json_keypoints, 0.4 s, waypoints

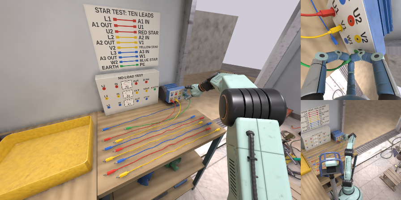R 614 -355 940, 69 10 -71, 49 -79 36, 8, tips 0 -13 133, 7 4 133, -12 8 133. Base. Head -24 30. Camera 100 173 1307, 79 -35 -51, -41 -91 0
{"arm": {"points": [530.9, -367.1, 1025.7, 607.4, -344.0, 935.2, 621.0, -365.9, 945.2], "thumb": [0.0, -12.9, 133.0], "index": [7.2, 3.7, 132.7], "middle": [-12.3, 7.7, 133.3]}, "base": [0.0, 0.0, 0.000], "head": [-0.420, 0.532]}

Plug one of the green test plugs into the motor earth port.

{"arm": {"points": [536.3, -367.5, 1025.6, 614.9, -347.6, 936.6, 624.6, -363.4, 943.9], "thumb": [0.0, -9.6, 130.8], "index": [7.1, 3.6, 133.1], "middle": [-9.3, 3.6, 130.3]}, "base": [0.2, 0.3, 0.000], "head": [-0.419, 0.532]}
